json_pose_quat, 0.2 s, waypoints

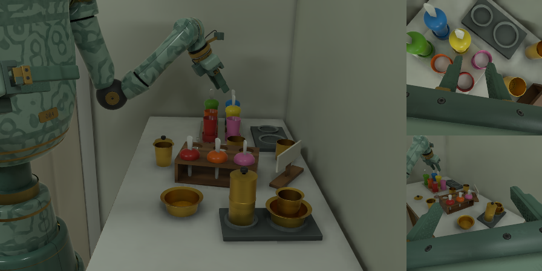R 352 -190 1169, 43 90 -7, 86 -38 35, 110. L 378 510 1006, 36 41 -83, 74 -67 -1, 38. Base. Camera 825 -706 1326, -36 86 -35, 92 39 2
{"right": {"position": [0.352, -0.190, 1.169], "rotation": [0.256, -0.540, -0.493, -0.632], "gripper": 0.110}, "left": {"position": [0.378, 0.510, 1.006], "rotation": [0.120, -0.875, -0.388, -0.262], "gripper": 0.038}, "base": [0.000, 0.000, 0.000]}

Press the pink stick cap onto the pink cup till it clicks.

{"left": {"position": [0.408, 0.463, 1.003], "rotation": [0.115, -0.884, -0.369, -0.264]}}
